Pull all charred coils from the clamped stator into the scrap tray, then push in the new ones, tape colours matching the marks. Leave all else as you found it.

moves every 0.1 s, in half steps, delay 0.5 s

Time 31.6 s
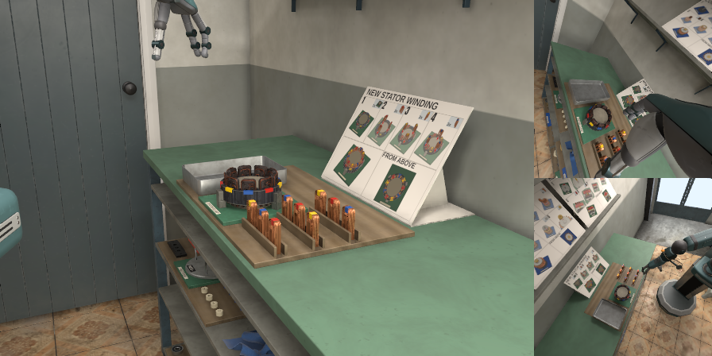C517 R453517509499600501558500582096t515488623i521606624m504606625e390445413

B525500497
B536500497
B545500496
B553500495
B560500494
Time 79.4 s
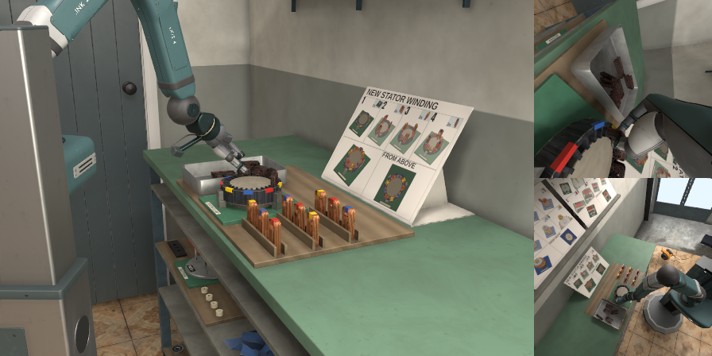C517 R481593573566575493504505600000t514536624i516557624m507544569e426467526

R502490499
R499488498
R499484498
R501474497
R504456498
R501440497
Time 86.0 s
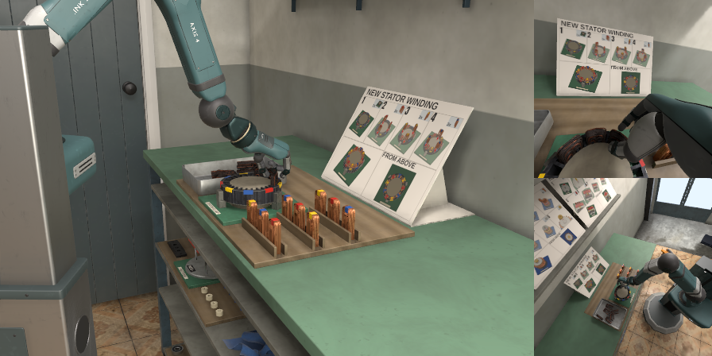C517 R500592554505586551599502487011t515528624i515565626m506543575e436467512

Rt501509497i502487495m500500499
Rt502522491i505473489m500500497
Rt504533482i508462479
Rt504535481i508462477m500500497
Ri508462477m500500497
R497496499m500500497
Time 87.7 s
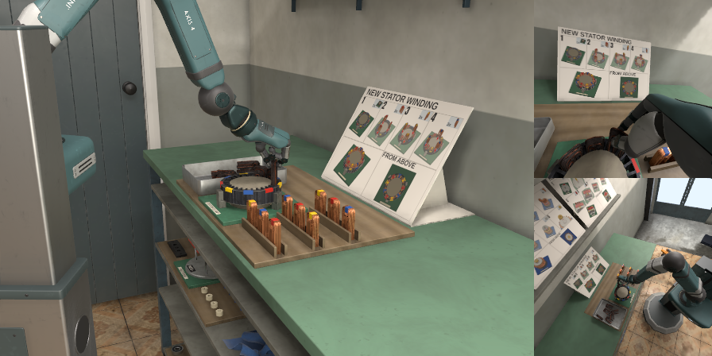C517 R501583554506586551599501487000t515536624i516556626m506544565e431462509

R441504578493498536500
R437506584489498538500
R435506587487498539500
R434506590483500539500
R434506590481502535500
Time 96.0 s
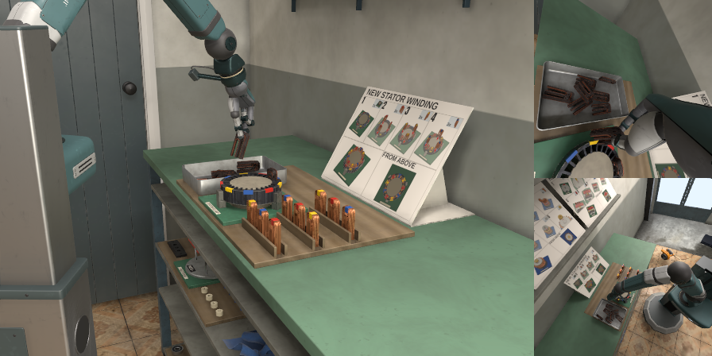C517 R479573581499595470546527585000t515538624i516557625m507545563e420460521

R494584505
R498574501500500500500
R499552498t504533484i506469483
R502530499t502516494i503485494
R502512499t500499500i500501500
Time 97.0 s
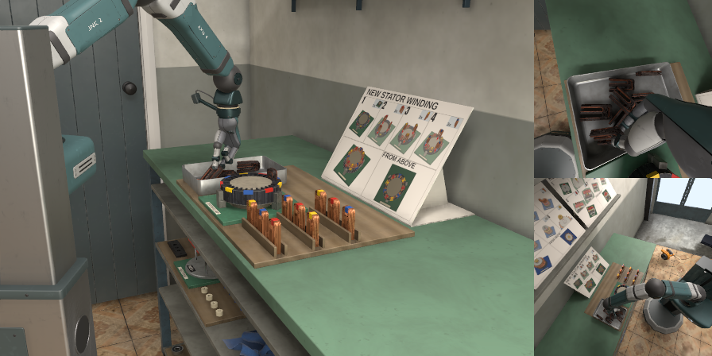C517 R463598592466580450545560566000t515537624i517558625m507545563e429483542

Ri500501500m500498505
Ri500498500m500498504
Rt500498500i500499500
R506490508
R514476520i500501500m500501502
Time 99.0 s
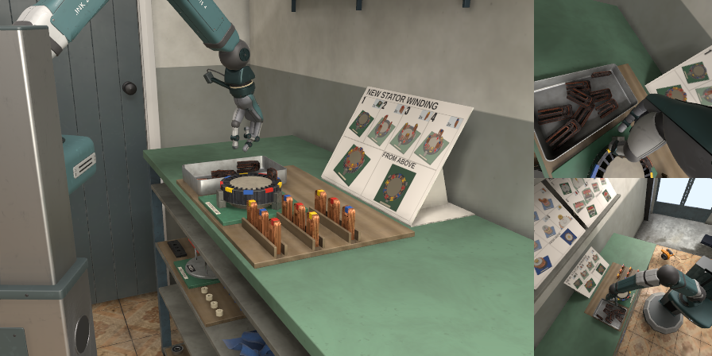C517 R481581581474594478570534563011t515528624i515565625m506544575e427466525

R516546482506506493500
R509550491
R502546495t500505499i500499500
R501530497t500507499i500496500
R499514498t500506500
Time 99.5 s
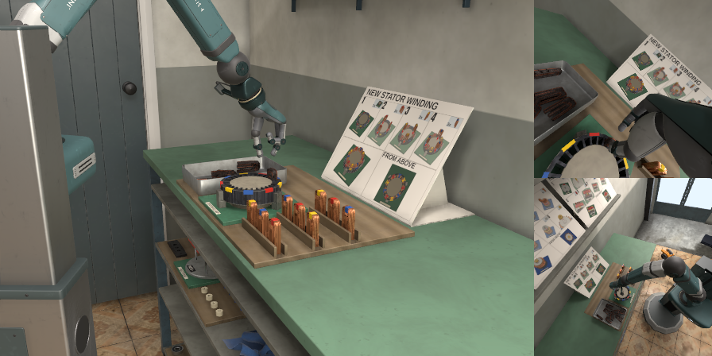C517 R497581567493600504588504548012t515527625i515565625m506544575e429462515

Rt500504500i500496500
R500500500t500504500i500496500
Rt500504500i500496500
Rt500499500i500496500
Rt501509497i501492497m500500499
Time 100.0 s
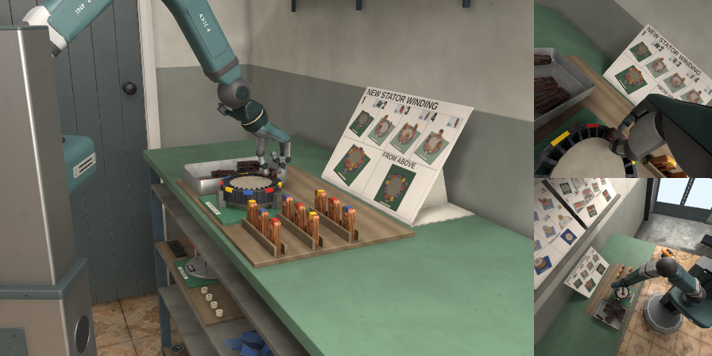C517 R500592565496600507589500545008t515531624i515564625m506544574e435468517

Rt503524491i504479491m500500497
R500502500t505536482i507469482
R500500500t505536481i507468481m500500497
Rt504536481i506467481m500500497
R500496500t505536481m500500497
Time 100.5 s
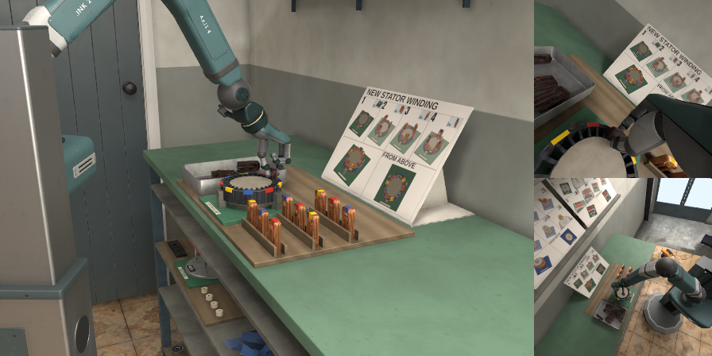C517 R500593565496600507589500545001t515535624i516558625m506544574e435468517

R500492500m500500497
R500478500m500500497
R500462500
R499446498m500500497
R500442500
R499436503m500500497
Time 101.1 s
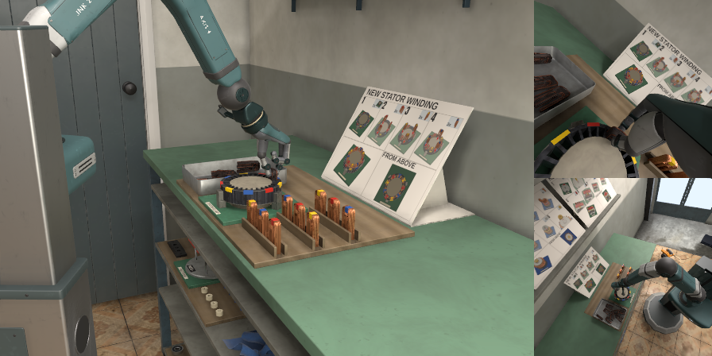C517 R499593565496600507589500545000t515537624i516557625m506544569e435468517

R495434504501502502500
R486448513499502507500
R476470529498500514500
R461490549497502521500
R445500567495504527500
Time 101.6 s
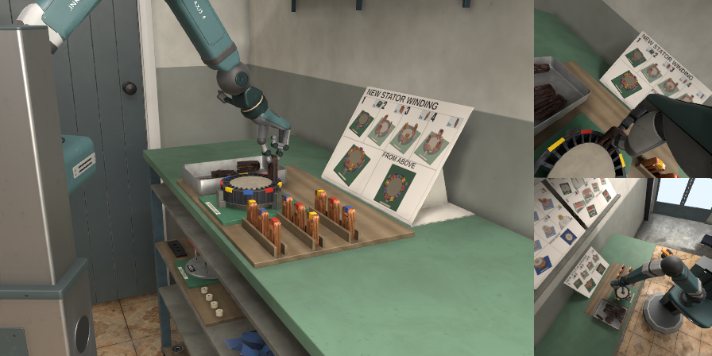C517 R500582565497600507589500545000t515537624i516557625m506544565e430463514

R432506577495504531500
R427508584491504533500
R426508587488506532500
R426508587485506529500
R426508587482506528500
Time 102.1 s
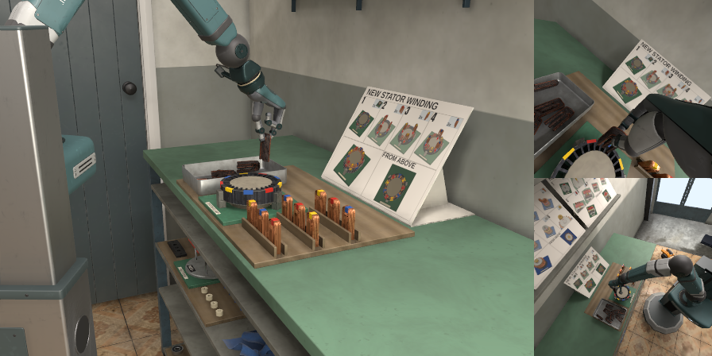C517 R494571570487599506589509544000t515537624i516557625m506544563e423458513

R424508588481508526500
R431512580481508522500
R439518568482506517500
R455536551485504511500
R471562533490504507500
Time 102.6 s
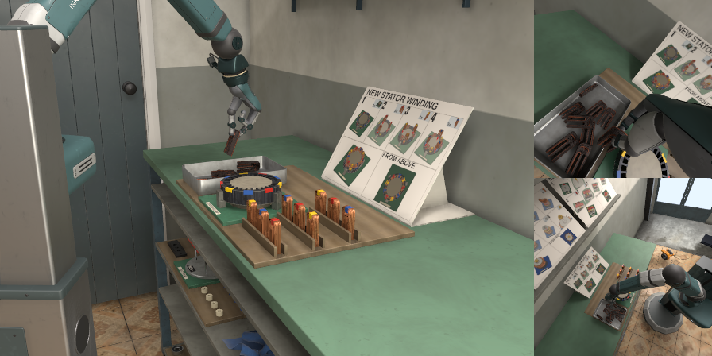C517 R474573591460591497585538537000t515537624i516557625m506544563e422464525

R485578516
R494582507
R498568501500500500500
R499550498t505532484i506469483m500501499
R502530499t502515494i502485494
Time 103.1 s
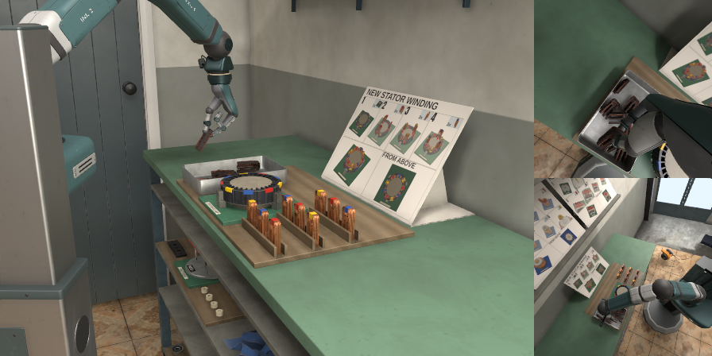C517 R456578610443581485578559524000t514537624i516557625m506544563e421477541

R502512499t500499500i500501500m500499500
Rt500498500i500503500m500499501
R500500500t500496500i500504500
R500500500t501490500i500509500m500499503
Ri500509500m500499507
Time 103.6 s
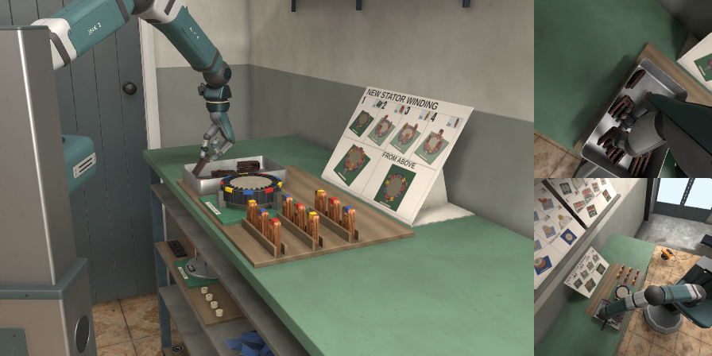C517 R453597612442580483577561521000t514537624i516557625m506544563e424488548

Rt500494500i499505500
Rt500499500m500500506
Rm500500502
Rt500498500i500502500m500500502
R510488502m500500502
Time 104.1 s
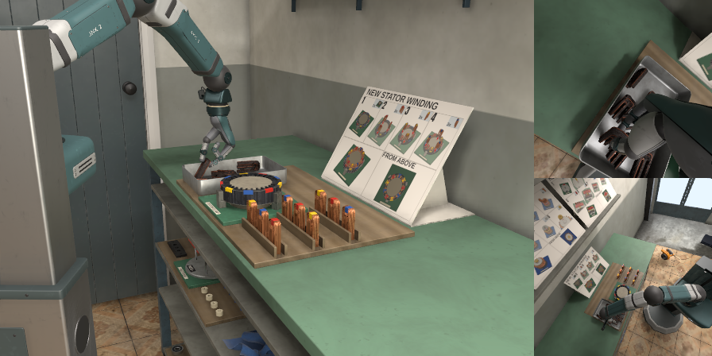C517 R454598612442580484577560521007t514532624i516563625m506544564e424489549

R525472506i500501500
R525452506m500501502
R512434503
R503430501i500498500
R499440498
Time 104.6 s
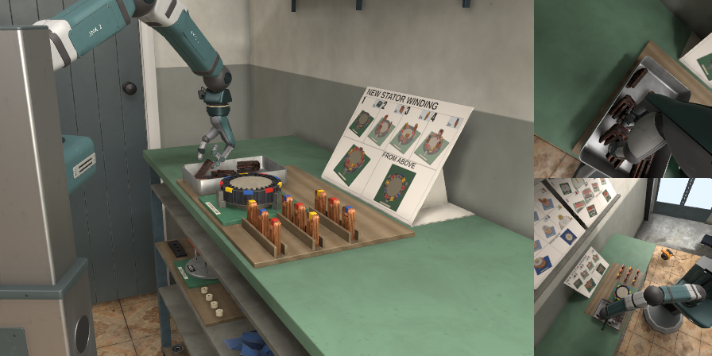C517 R454598612442580484577560521015t515526624i515570625m506543572e424489549

R500462500
R500486500
hold
hold
R500500500
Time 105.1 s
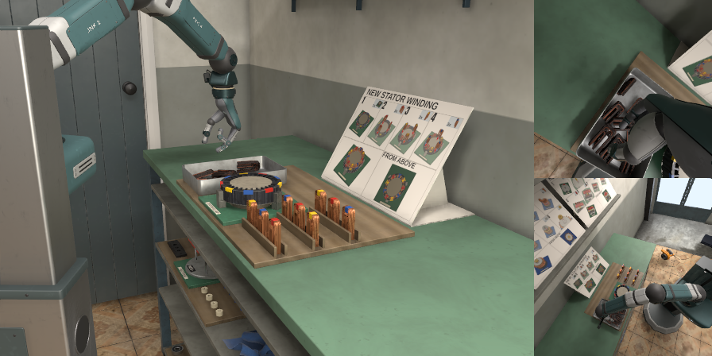C517 R458585613442580484577560522018t515524624i515571625m506543574e424484546

hold
Rt500498501i500503501m500500502
Rt500489502i500513502m499502515
Rt500477501i502524501m498519538
Rt501470499i505526499m497547546
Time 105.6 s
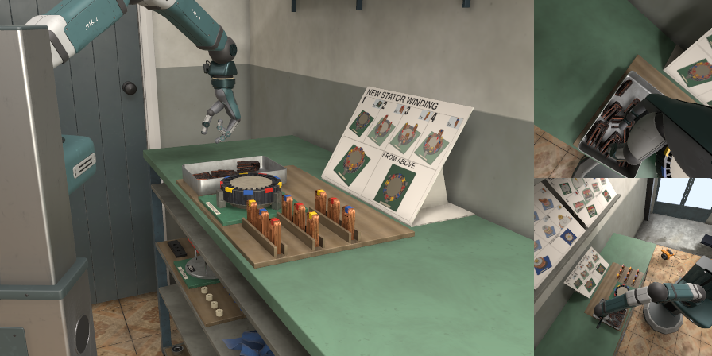C517 R458580613442580484577560521017t515524624i515569625m506544574e423482545

Rt501475497i506521497m500553532
Ri506513497m502539512
Rm503522500
Rm501510499
hold
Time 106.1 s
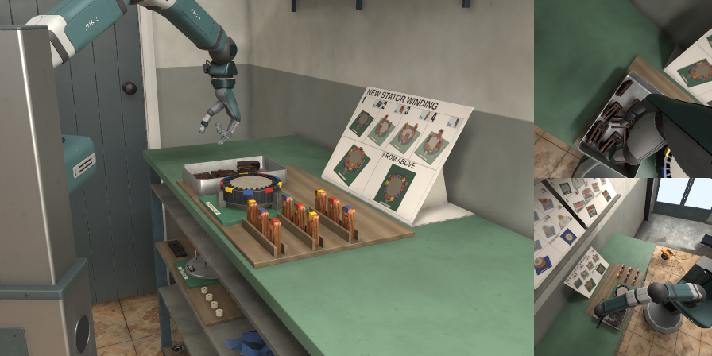C517 R458580613442580484577560521037t514513626i516584627m505546594e423482545

hold
hold
hold
R518500481t500514501i500486501m500490500
R536500459500498500500t500517501i500484501m500488500
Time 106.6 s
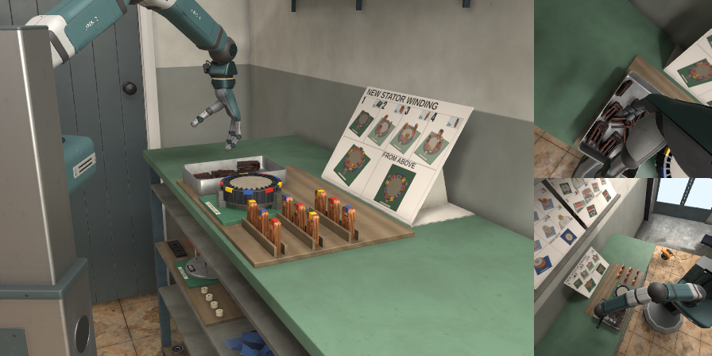C517 R458580613442580484577560521096t515488623i523606624m506605625e423482545

R556500435500496500500t500515501i500486501m500488500
R569500420500496500500t500513500i501487500m500488500
R577500414500496500500t500514500i500488500m500488500
R578500411500496500500t500513500i500489500m500488500
R578502411500496500500t500511500i500488500m500488500
R577502409500494500500t500508500i500495500m500488500
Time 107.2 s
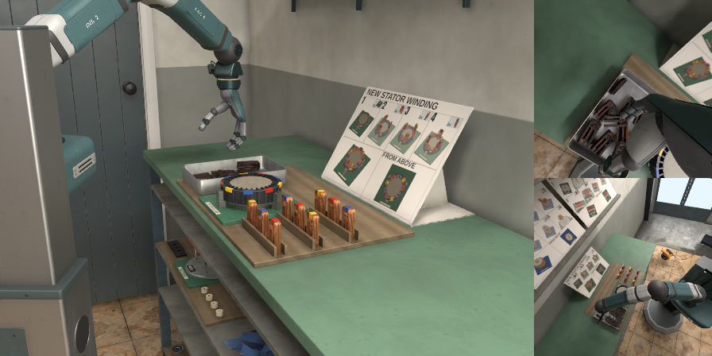C517 R463580607442580483577560522077t516502624i523592625m506596625e425481543

R577500409500494500500t500502500i500495500m500495500
R578500411500496500500t500502500i500497500m500495500
R578502411500496500500m500499500
R578502411500494500500t500507499i500496499m500496499
R578500411t500502500i500499500m500499500
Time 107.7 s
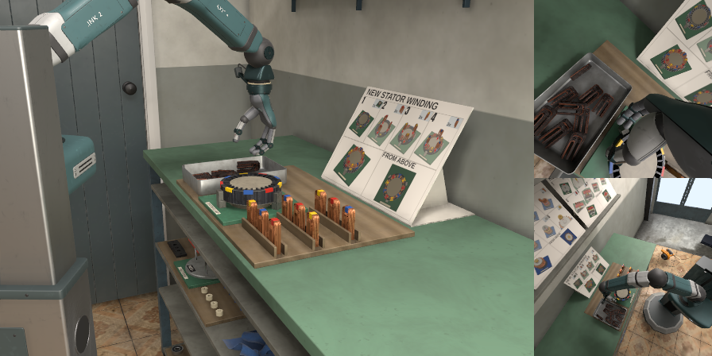C517 R484580584443580481576560525040t515520625i524573626m506577625e435478532

R578500411500496500500t500505499i500497499m500497499
R574500413500496500500t500498500i500501500m501500500
R569504420500496500500
R558512434500496500500
R543522449500496500500
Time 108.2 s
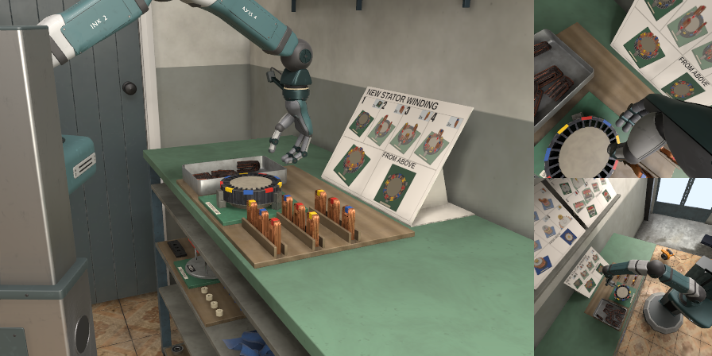C517 R506580560444580478575560529028t516526624i524568625m506570625e445481521

R526532470
R512536488
R503524497
R500508500
R500502500
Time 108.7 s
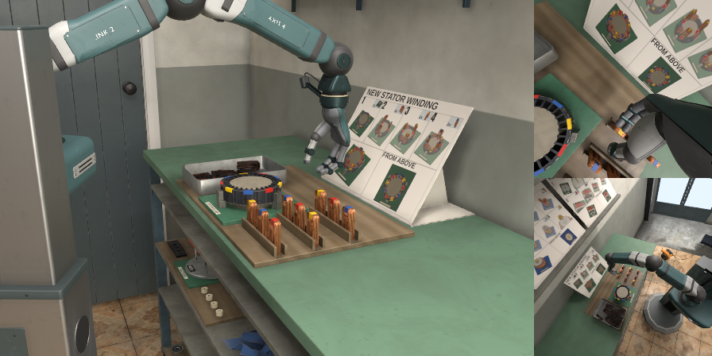C517 R525582539444580476573561531029t515525624i524569625m507570625e456490512

hold
hold
hold
R497524499
R497548499
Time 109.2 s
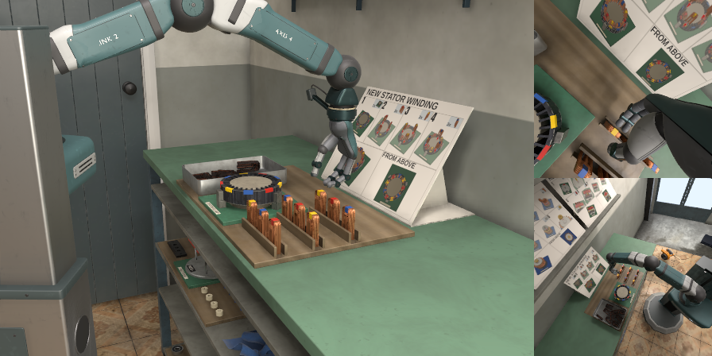C517 R528588536444580476573561532030t515525624i524569625m507570625e459495510

R498554501
R500544500t500504500i500496500m500496500
R498532501
R500520500t500504500m500496500
R500508500t500503500i500496500m500496500
Rt500503500m500496500
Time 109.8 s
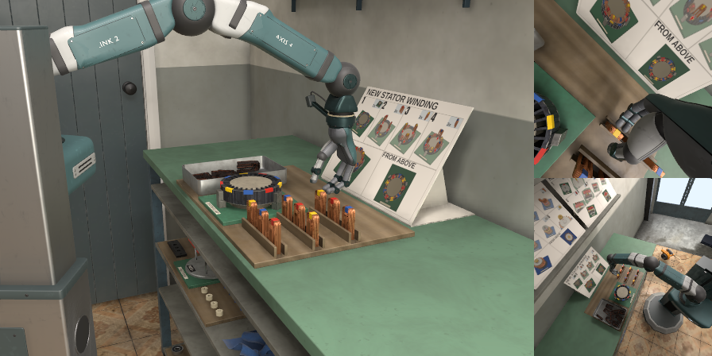C517 R527593536444580476573561532030t515525624i524569625m507570625e460498510

R500500500t499503500i500496500m500496500
Rt499503500i500496500m500495500
Rt500498500i500498500m499500500
Rt501503499i500500499m499499499
Rt501508498i499499499m499497498
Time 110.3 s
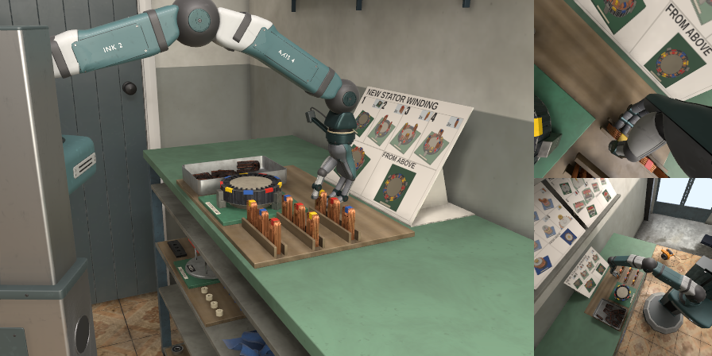C517 R527601536444580476573561532021t516529624i524564625m507565625e462502511

Rt501511497i499497499m500495498
hold
R503492501500500500500t500506499i500496499m500494498
R505484502
R511484506i499495499m499493498
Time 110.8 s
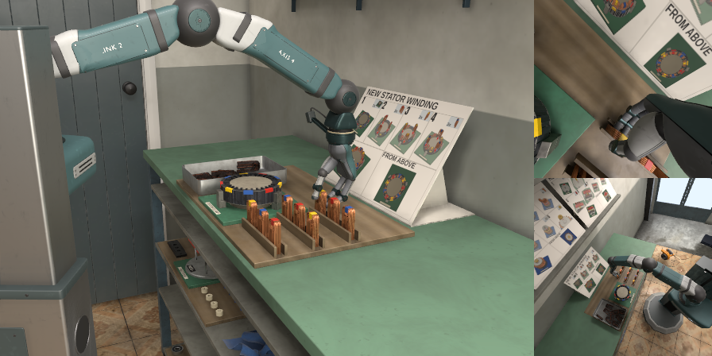C517 R528601536445580476573560532017t515530624i524561625m506562625e462502511

R517488508t500503499i499496499m500495498
R516490506t500504499i499496499m500496499
R513482505
R508462503
R503440501t500505499
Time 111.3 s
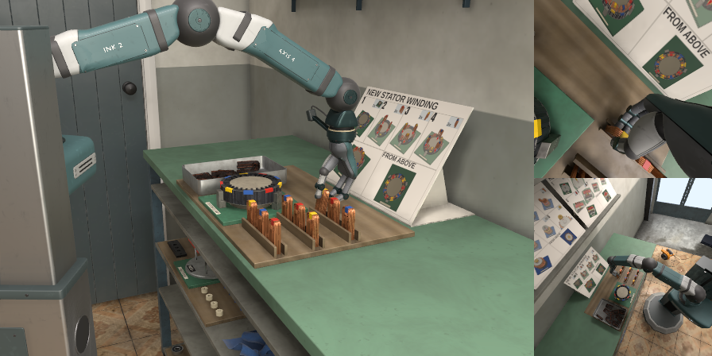C517 R528599537445580476573560532011t516535623i524561625m507562625e461502511

R500424500m500497499
R496420502500502500500
R485434507500510500500i500496500
R472456515500520500500t500506498i500496499m499496499
R454478525500532500500t500507498
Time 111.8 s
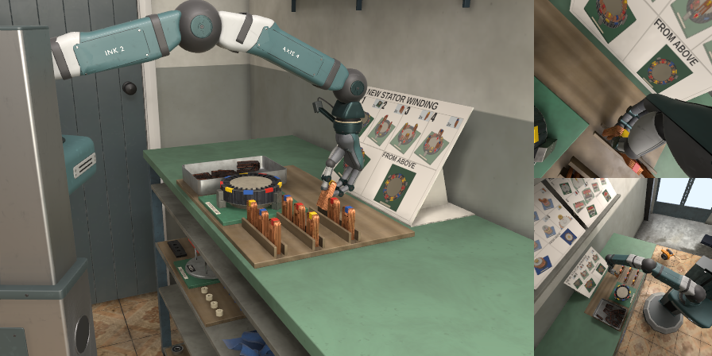C517 R532594538445580476573560532008t515535623i523559625m506559625e462504511

R439492535500542500500t500508498i499495499
R428498540500550500500m500495498
R424498540501552502500
R433500535501546502500i500495498
R447502529500538500500
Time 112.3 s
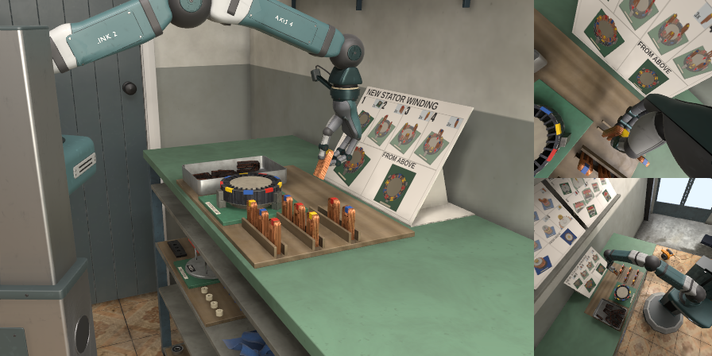C517 R529577540444580481576560526008t515536624i523558625m506558625e457492511

R465514519500524500500
R481524511500512500500
R494518505499506503500
R500508500
R499502498500500500500
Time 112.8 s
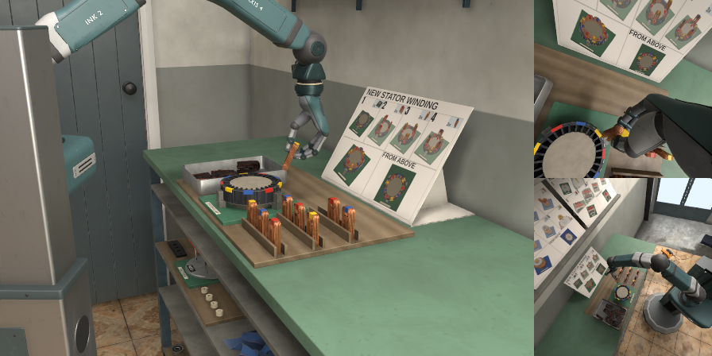C517 R510576551441580506580560492007t515536624i523558625m506558625e446477513

hold
hold
hold
R502512499500502500500
R502524499500504500500
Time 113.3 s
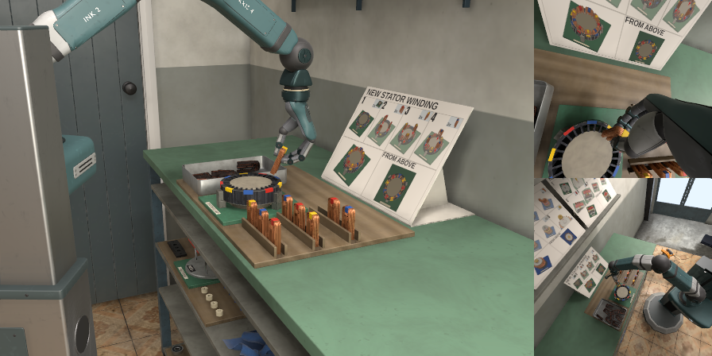C517 R505579554441580514577560481007t515536624i524557625m506558625e444475514

R502526499500504500500
R502522499500504500500
R502522499
R500520500
R498516501
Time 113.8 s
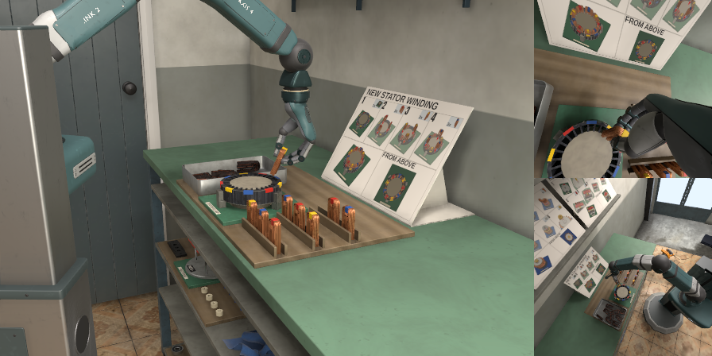C517 R505580553442580514578560481007t515536624i524557625m506558625e444475514

R496514502
R496510502
R498506501
R494504501
R490504502
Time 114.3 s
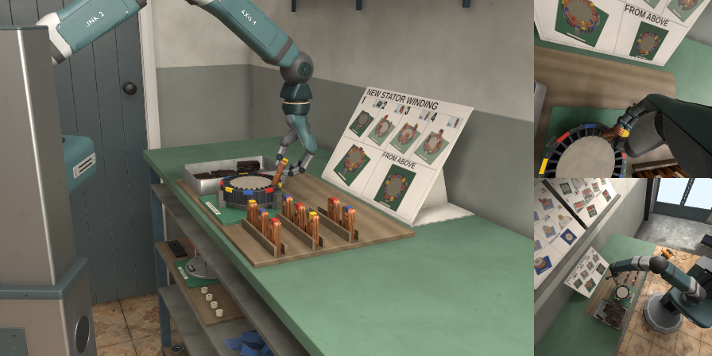C517 R506587553442580516577560479007t515536624i524557625m506558625e446479515

R488506503
R486506504t501507498i499498499m500498499
R486506504t500502500i500499500m500499500
R486504504t500499500i500501500m500500499
R486504504t500497500i500503500m500501500
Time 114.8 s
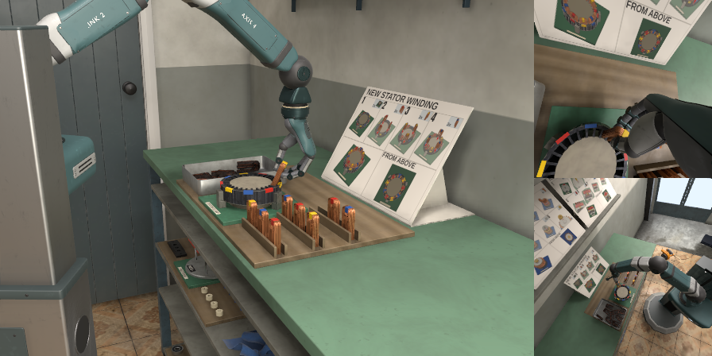C517 R505589554442580516577560479007t515535624i524556625m506557624e447479515

R489502505t500496499i500504499m500503499
R496502502t500494499i500507500m500506499
Rt500494500i500508501m499506500
R502502499t500497501i500505501m500504501
Ri500501500m500501500
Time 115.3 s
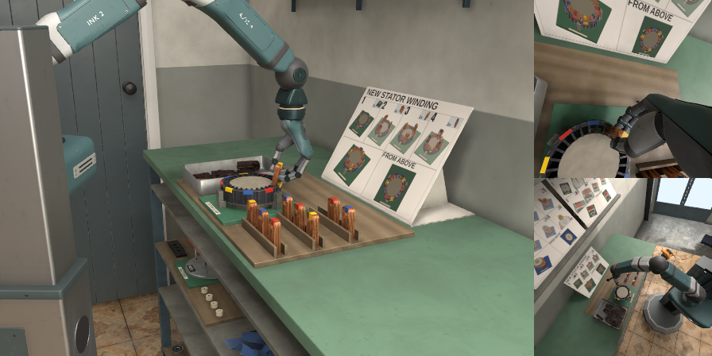C517 R503590554442580516577560479011t515533625i524558625m507560625e446478516

Rt500501500m500499500
hold
R502498499
R512498497
R522498494
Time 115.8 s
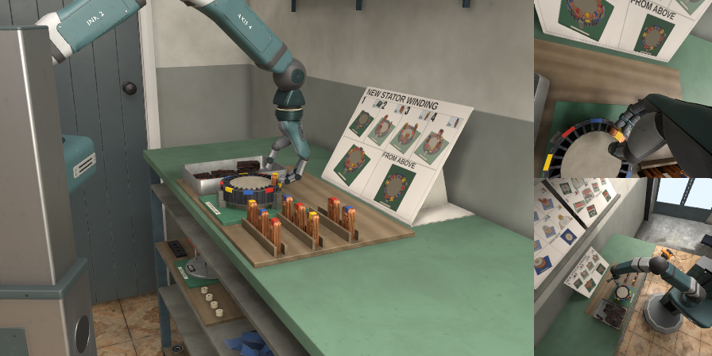C517 R502590554442580516577560479027t515526624i524567625m506567625e446478516

R518504496
R507514497
R500516500
R500512500
R500508500
Rt501502500
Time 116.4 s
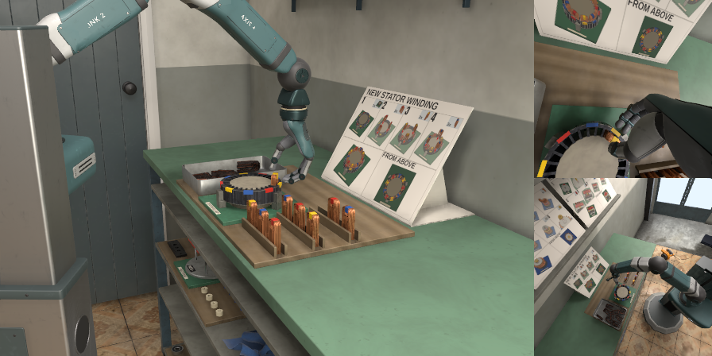C517 R505590554442580516577560479025t515527624i524567625m506567625e447479516

Rt501503499
Rt501504499
R496502500t501505499
R498480501t501505500
R501456497500498500500t501502500i500503500m500503500
